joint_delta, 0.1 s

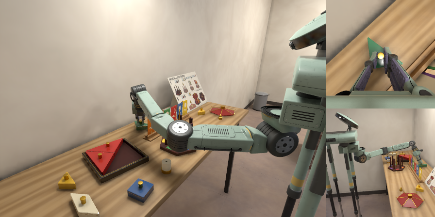R joints -38 89 72 69 88 78 19, 930 -31 64, 33 -37 -87, -75 -66 0, 15. Torso joints 618. Base. Camera 230 751 517, 53 -78 -34, -83 -56 0

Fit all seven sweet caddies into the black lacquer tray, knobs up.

R495527495514504507445494 B500500500
